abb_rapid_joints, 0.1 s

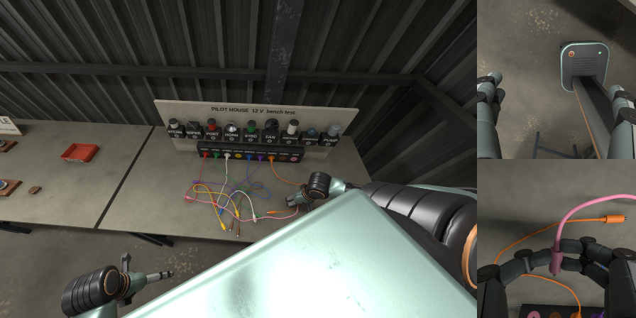R joints -47 62 125 35 -61 -32, 245 -395 85, 11 -4 -99, 36 93 1, 6, tips 0 -13 128, 12 10 130, -12 10 130. L joints -33 8 139 7 -105 91, 230 245 132, 0 -1 -100, -9 -100 1, 126, tips 0 75 145, 12 -74 147, -12 -74 147. Torso joints 906. Base. Head -26 53. Camera 114 -38 799, 54 -26 -80, -44 -90 0
T_ROB_R: MoveAbsJ [-47.5,62.5,125.1,35.3,-61.2,-31.7], vmax, fine, tool0;
T_ROB_R: g_MoveTo 6.0;
T_ROB_R: Set_thumb [0.0,-12.8,128.0];
T_ROB_R: Set_index [11.5,10.2,130.1];
T_ROB_R: Set_middle [-11.5,10.4,129.7];
T_ROB_L: MoveAbsJ [-33.2,7.6,138.5,7.4,-105.1,91.1], vmax, fine, tool0;
T_ROB_L: g_MoveTo 126.1;
T_ROB_L: Set_thumb [0.0,75.1,145.4];
T_ROB_L: Set_index [11.5,-74.1,146.5];
T_ROB_L: Set_middle [-11.5,-74.1,146.5];
Set_torso [905.6];
Set_base [0.0,0.0,0.0];
Set_head [-25.8,53.4];

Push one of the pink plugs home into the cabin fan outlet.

T_ROB_R: MoveAbsJ [-46.3,60.6,125.4,34.8,-63.3,-32.9], vmax, fine, tool0;
T_ROB_R: g_MoveTo 0.0;
T_ROB_R: Set_thumb [0.0,9.2,110.9];
T_ROB_R: Set_index [11.5,-9.4,116.8];
T_ROB_R: Set_middle [-11.5,-10.5,116.4];
T_ROB_L: MoveAbsJ [-32.9,9.5,138.0,9.3,-104.8,92.6], vmax, fine, tool0;
Set_base [-12.4,-15.4,-2.1];
